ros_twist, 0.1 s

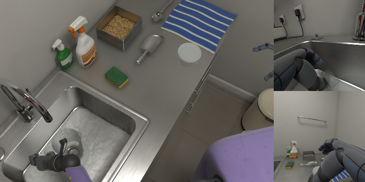R 423 -86 1240, 23 71 -66, 91 8 41, 83, tips 17 -11 104, 26 92 107, 7 92 107. L 411 750 864, 53 17 -83, 10 -99 -13, 37, tips 17 -14 106, 26 -67 107, 7 -67 107. Camera 1 451 1998, 48 -12 -87, -23 -97 0

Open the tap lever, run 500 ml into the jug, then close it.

right_twist: {linear: {x: 0.000, y: 0.000, z: 0.000}, angular: {x: 0.00, y: 0.00, z: 0.00}}
right_gripper: {position: 0.083}
right_thumb: {thumb_x: 0.000, thumb_y: 0.000, thumb_z: 0.000}
right_index: {index_x: 0.000, index_y: 0.000, index_z: 0.000}
right_middle: {middle_x: 0.000, middle_y: 0.000, middle_z: 0.000}
left_twist: {linear: {x: -0.026, y: 0.009, z: 0.139}, angular: {x: 0.17, y: 0.05, z: 0.00}}
left_gripper: {position: 0.037}
left_thumb: {thumb_x: 0.000, thumb_y: 0.000, thumb_z: 0.000}
left_index: {index_x: 0.000, index_y: 0.000, index_z: 0.000}
left_middle: {middle_x: 0.000, middle_y: 0.000, middle_z: 0.000}
